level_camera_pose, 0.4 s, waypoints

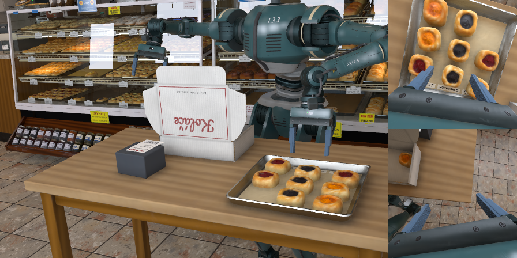R -214 321 1845, -24 90 -36, -97 -20 14, 110. L 295 462 1211, -11 97 -23, -89 0 45, 86. Base. Camera 559, -2 29 96, 100 8 0
R447580711476590464403480514110 L574615553489597477411500545086 B500500500

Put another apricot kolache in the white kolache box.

R446580711 L585617526489597477411501545086
